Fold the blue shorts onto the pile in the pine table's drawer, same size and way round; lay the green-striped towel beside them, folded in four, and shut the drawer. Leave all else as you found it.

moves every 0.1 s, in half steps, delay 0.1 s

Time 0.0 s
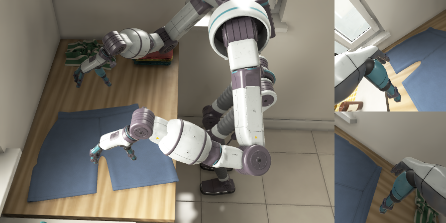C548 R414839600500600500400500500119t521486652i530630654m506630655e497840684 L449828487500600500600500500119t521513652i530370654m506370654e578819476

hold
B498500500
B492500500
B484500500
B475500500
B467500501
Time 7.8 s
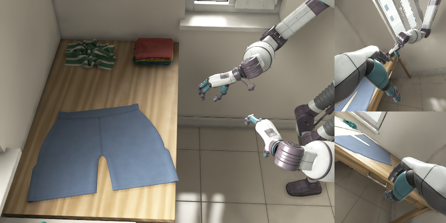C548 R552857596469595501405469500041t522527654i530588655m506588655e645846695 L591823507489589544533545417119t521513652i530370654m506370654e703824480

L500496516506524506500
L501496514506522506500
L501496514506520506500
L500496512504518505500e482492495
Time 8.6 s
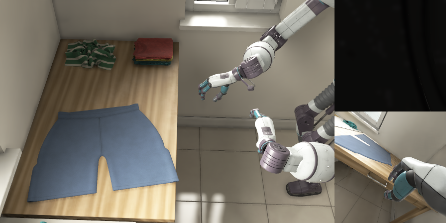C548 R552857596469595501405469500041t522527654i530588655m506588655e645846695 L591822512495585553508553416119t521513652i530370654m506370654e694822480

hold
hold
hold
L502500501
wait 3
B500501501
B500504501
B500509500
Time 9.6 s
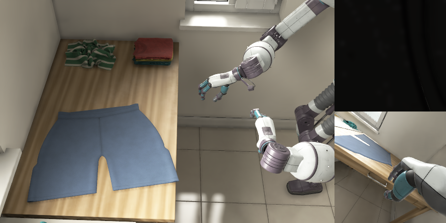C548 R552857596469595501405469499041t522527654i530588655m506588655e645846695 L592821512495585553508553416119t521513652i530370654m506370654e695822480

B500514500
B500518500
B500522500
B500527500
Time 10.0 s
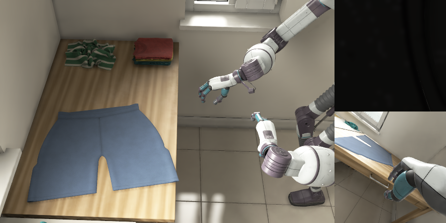C548 R552857590469595501405469500041t522527654i530588655m506588655e645846691 L592821506495585553508553416119t521513652i530370654m506370654e695822475

B500530500
B500533500
B500536499
B500538499
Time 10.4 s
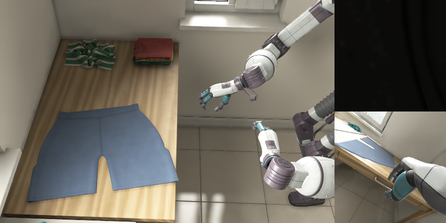C548 R552857578469595501405469500041t522527654i530588655m506588655e645846679 L592821494495585553508553416119t521513652i530370654m506370654e695822464

B500539500
B500540500
B500541500
B500541499
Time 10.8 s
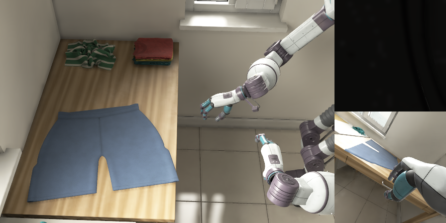C548 R552857562469595501405469500041t522527654i530588655m506588655e645846663 L592821478495585553508553416119t521513652i530370654m506370654e695822448

B500541500
B500539500
B500537500
B500535499
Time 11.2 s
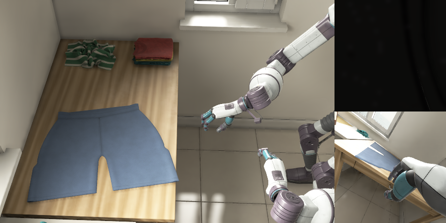C548 R552857546469595501405469500041t522527654i530588655m506588655e645846647 L592822462495585553507553416119t521513652i530370654m506370654e695822431

B500532499
B500529500
B500525500
B500521500
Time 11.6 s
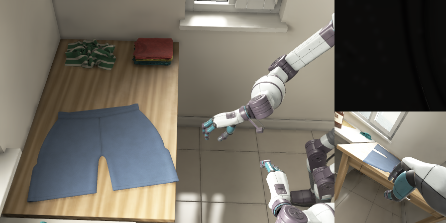C548 R552857533469595501405469500041t522527654i530588655m506588655e646846634 L592822449495585553507553416119t521513652i530370654m506370654e695822418

B500516500
B500512500
B500507500
hold
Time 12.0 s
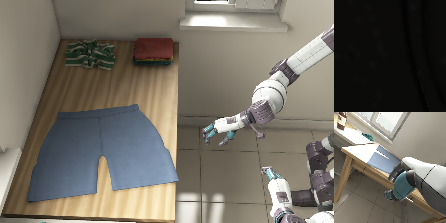C548 R552857527469595501405469500041t522527654i530588655m506588655e646846627 L592821443495585553507553416119t521513652i530370654m506370654e695822411

hold
hold
hold
hold
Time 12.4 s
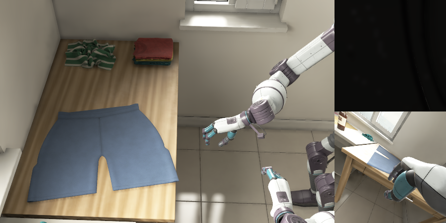C548 R552857527469595501405469500041t522527654i530588655m506588655e646846626 L592821443495585553507553416119t521513652i530370654m506370654e695822411

L497500501498492499500
L494500503495484497500
L491498509492478498500
L489498508490474497500
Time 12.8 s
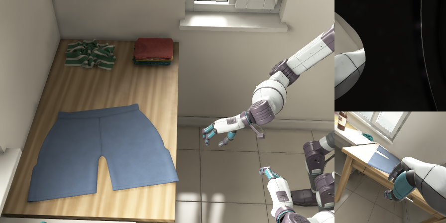C548 R552857527469595501405469500041t522527654i530588655m506588655e646846626 L591822443493586550514551415119t521513652i530370654m506370654e696823411

L486498508490470497500
L485500510490466497500
L484500512490466497500
L487500511489466496500
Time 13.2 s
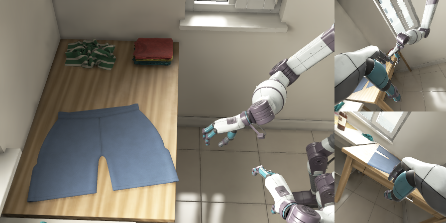C548 R552857527469595501405469500041t522527654i530588655m506588655e646846626 L588822445485590542533544417119t521513652i530370654m506370654e702823411

L485500510489468496500
L486500508490470497500
L488500509492474498500
L492500507494480499500
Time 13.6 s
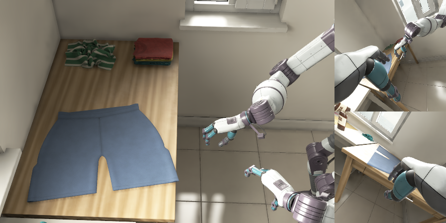C548 R552857527469595501405469500041t522527654i530588655m506588655e646846626 L584822446481593531552536423119t521513652i530370654m506370654e707823410

L495500504496488500500
hold
hold
hold
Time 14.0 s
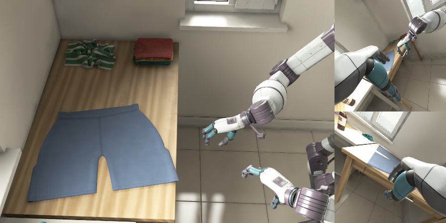C548 R552857527469595501405469500041t522527654i530588655m506588655e646846626 L584822447479594527558534426119t521513652i530370654m506370654e709823410

hold
hold
L497500501
hold
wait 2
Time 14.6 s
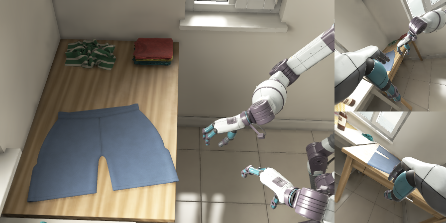C548 R552857527469595501405469500041t522527654i530588655m506588655e646846626 L583822447479594527558534426119t521513652i530370654m506370654e709823410

R501512514501500507500
R500524532500500512500
R503538548499500518500
R502540554499500522500
R500550562500500525500e549506568
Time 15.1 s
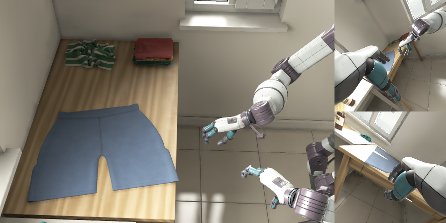C548 R552861532462593501407462500041t522527654i530588655m506588655e650847632 L583822447479594527558534426119t521513652i530370654m506370654e709823410

R497554567502500526500e548502570
R494558572501500528500e552500567
R492562576500500530500e555500562
R488562580500502532500e554500555
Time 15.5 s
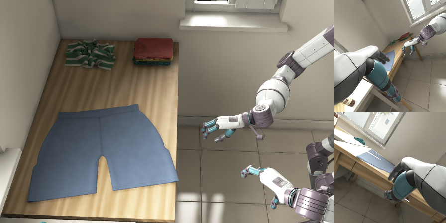C548 R551871545446584502416446500041t522527654i530588655m506588655e660848646 L583822447479594527558534426119t521513652i530370654m506370654e709823410

R485564581500502534500e547500547
R479562580500500534500e539498537
R474562580500500532500e527496529
R468558578500500532500e512496516
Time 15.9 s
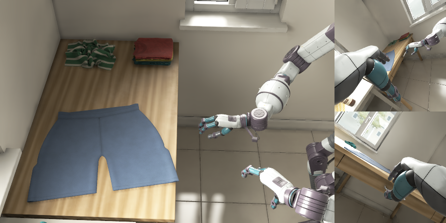C548 R547883561429570502430429501041t522527654i530588655m506588655e669848655 L583822447479594527558534426119t521513652i530370654m506370654e709823410

R466558575500502532500e499496506
R460550569501500530500
R456542563501500528500
R454536555500502525500
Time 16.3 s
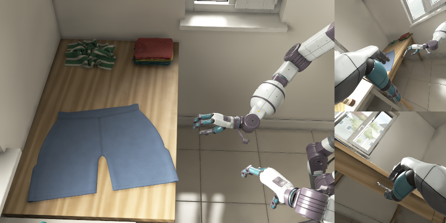C548 R539893576415553502447415501041t522527654i530588655m506588655e670847657 L583822447479594527558534426119t521513652i530370654m506370654e709823410

R456530547499502522500
R458524539500502521500
R462518532500500516500
R478512515500500509500
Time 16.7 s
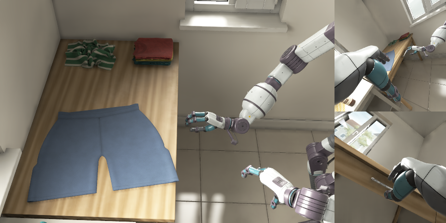C548 R530899587407538503462407501041t522527654i530588655m506588655e663846653 L583822447479594527558534426119t521513652i530370654m506370654e709823410

hold
hold
hold
hold
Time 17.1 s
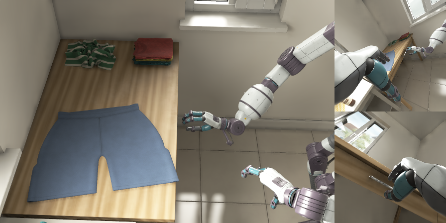C548 R527900588406534502466406501041t522527654i530588655m506588655e660846650 L583822447479594527558534426119t521513652i530370654m506370654e709823410

R481502501t500505500i500496500m500496500
R462502502t500506500i500495500m500494500
R453500502i500495500
R458500502t500508498i500495499m500497499
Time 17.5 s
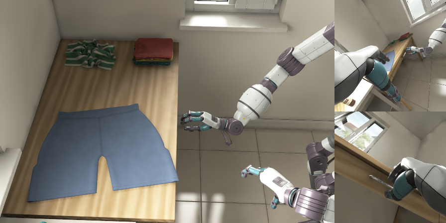C548 R524900589406534502466406501033t522531654i530585655m506585655e658846648 L583822447479594527558534426119t521513652i530370654m506370654e709823410

R462500502t499501500i500499500m500499500
R465500501
R471502502
R472500501t500499500
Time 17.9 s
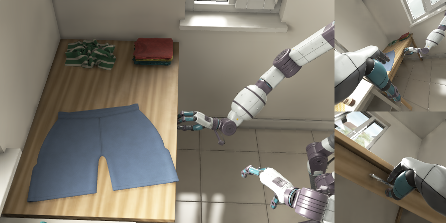C548 R516900589406534502466406501026t521535653i530582655m506580654e652845644 L583822447479594527558534426119t521513652i530370654m506370654e709823410

R470496501m500504501
R467498502t500502500i500498500m500503501
R467500502t500505500i500495500
Rt500505500i500495500
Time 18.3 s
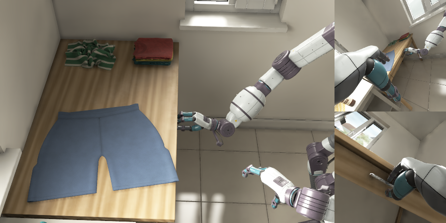C548 R515900589405531503469405501024t521534653i530582655m506575653e651845640 L584821447479594527558534426119t521513652i530370654m506370654e709823410

Rt500505500i500495500m500506502
Rt500505500i500495500
Rt500505500i500495500
R471502502t500505500i500499500
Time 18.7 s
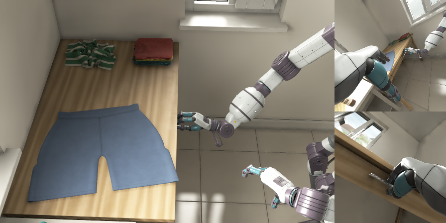C548 R514900589404529504471404501014t521541653i530576655m506574652e650845639 L584821447479594527558534426119t521513652i530370654m506370654e709823410

Rt500505500
R471502502501498487500t500505500
Rt500501499i500497499m500505502
Rt501511496i500490497m500501501
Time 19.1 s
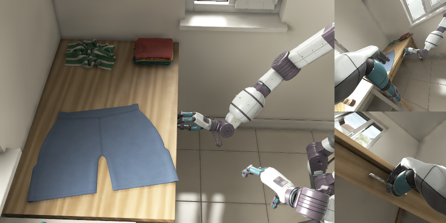C548 R514900589404529504471404501009t522546654i530576655m506573652e650845639 L584821447479594527558534426119t521513652i530370654m506370654e709823410

Rt502523491i500483494m500497500
Rt504532486i499478491m500495498
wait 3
R482504504
R494504503
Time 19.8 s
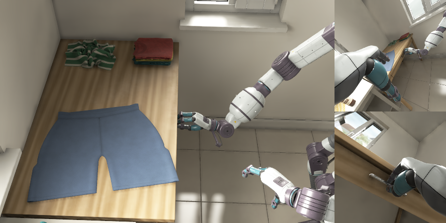C548 R514900589404529504471404501005t521547653i529573654m506572652e650845639 L584821447479594527558534426119t521513652i530370654m506370654e709823410

R506504501
R521504500
R537504500t504528487
R548504499t503524489i501477490m501491496
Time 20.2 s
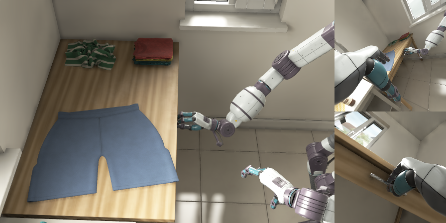C548 R515900589405532504468405501003t522551652i528574655m506575653e652845642 L583822447479594527558534426119t521513652i530370654m506370654e709823410

R550506500t502513494i501483493m500496498
R547496498t503514494i500482493m500499500
R552500497t499488505i499502501m500506504
R556498499t499491505i499498501m500502504
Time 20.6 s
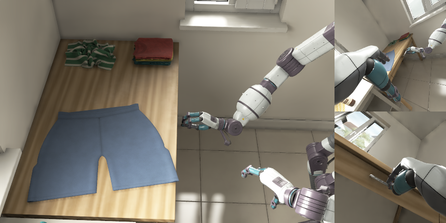C548 R525901589406534503466406501000t522559648i531571654m506569651e659846649 L583822447479594527558534426119t521513652i530370654m506370654e709823410

R558500498t499494504i500497501m500500503e532502529
R558500498i500496500m500496500
R558502498i500495500m500494500
R542500498m500495500
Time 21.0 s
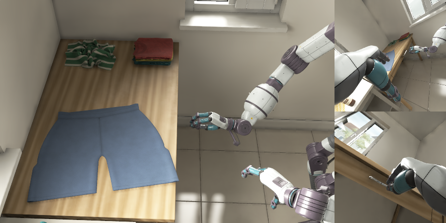C548 R537900588406535503465406501000t521551654i530568655m506570655e667847654 L583822447479594527558534426119t521513652i530370654m506370654e709823410

Rt501506498i500496498m500499499
Rt501514495i500491496m500497498
Rt502519493i499488495m500496497
Rt502513495i499490497m500497499
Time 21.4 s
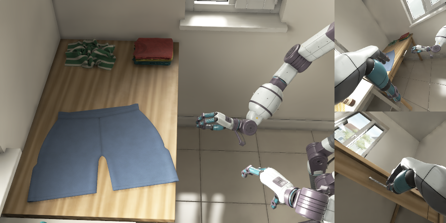C548 R542900588406534503466406501000t521553653i530566654m506566654e670847657 L583822447479594527558534426119t521513652i530370654m506370654e709823410

Rt501504498i500496498m500501500
R497500501t501501499i500498499m500502501
R488500500500500504500t501494500i500505500m500507501
R479502500500500509500t500485500i500513501m500510500
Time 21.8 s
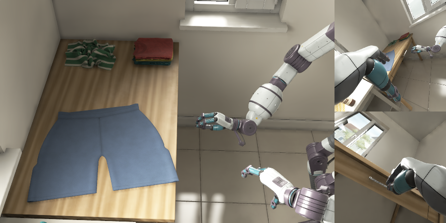C548 R542901588406534503466406501000t520552652i530567654m506566654e670847656 L583822447479594527558534426119t521513652i530370654m506370654e709823410

R472502501500500512500t500483501i500513501m500513501
R470504501500500512500i500510500
R465502501500500512500
R460504503501500514500i500501500
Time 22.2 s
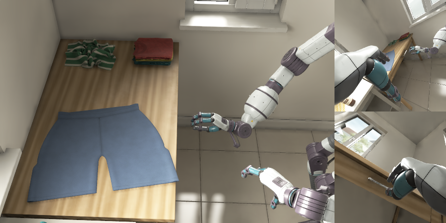C548 R536901588404527503473404501024t520536653i530580655m506580655e665848651 L583822447479594527558534426119t521513652i530370654m506370654e709823410

R455504503502500517500t501500500i500499500
R449506502501500519500
R443504503500502521500
R446502502500502516500
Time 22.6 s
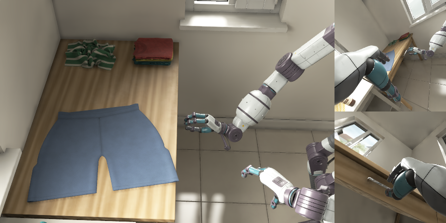C548 R527901589401514503486401500025t521535653i530580655m506580655e656848640 L583822447479594527558534426119t521513652i530370654m506370654e709823410

R454500500
R463500500
R469502503
R471502502
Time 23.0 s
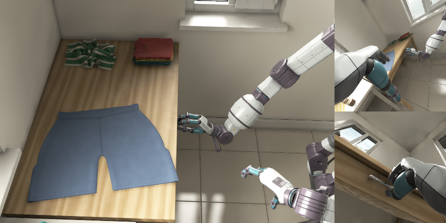C548 R518901589400508503492400500025t521535653i530580655m506580655e646846626 L583822447479594527558534426119t521513652i530370654m506370654e709823410

R472502501
R475500500500500500500
R478498502
R484500500
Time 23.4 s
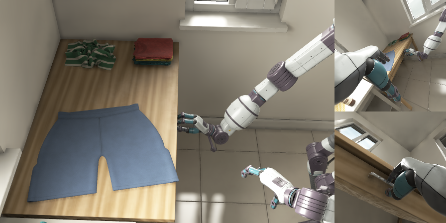C548 R512901589400508503492400500025t521535653i530580655m506580655e641844619 L583822447479594527558534426119t521513652i530370654m506370654e709823410

R484500500
R488500500
R491498500
hold
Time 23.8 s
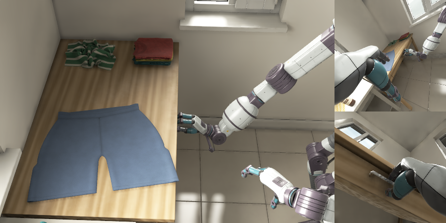C548 R510901589400508503492400500024t521535653i530580655m506578654e638843614 L583822447479594527558534426119t521513652i530370654m506370654e709823410

Rm500503500
hold
Rt500502500i500497500m500500501
R496496500t500505500i500494500m500498501
R498496499t500505500i500494500m500497501
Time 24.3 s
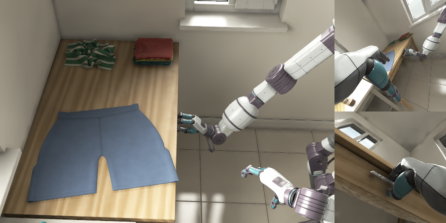C548 R510901589400507503493400500022t521536653i530579655m506577654e638843613 L583822447479594527558534426119t521513652i530370654m506370654e709823410

Rt500505500i500494500m500496501
Rt500505500i500494500m500496501
Rt500505500i500494500m500495500
Rt500505500i500493500m500494500
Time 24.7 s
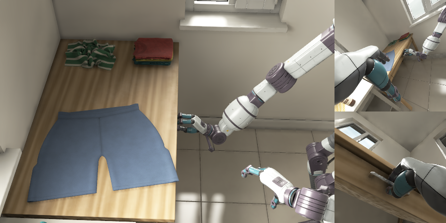C548 R510901589400508503492400500009t521542653i530571655m506572655e639843615 L583822447479594527558534426119t521513652i530370654m506370654e709823410

Rt500505500m500494500
Rt500505500i500498499
Rt500505500
Rt500505498i499492497m500498498
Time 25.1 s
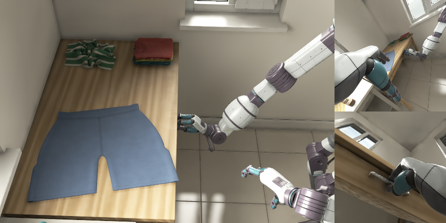C548 R510900589400508503492400500000t522548653i530568656m506565655e639843616 L583822447479594527558534426119t521513652i530370654m506370654e709823410

Rt502516493i499483494m500494496
Rt503526488i498476491m500491495
Rt504528487i498476490m501492496
R505502498t503528487i496476489
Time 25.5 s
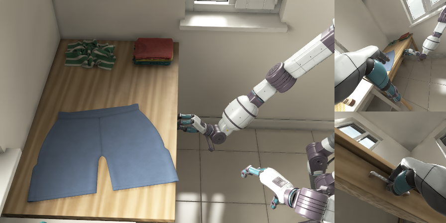C548 R510900589400508503492400500000t522551652i532565655m506561652e639843615 L583822447479594527558534426119t521513652i530370654m506370654e709823410

R510502499
R514502499
R522502498
R526502498
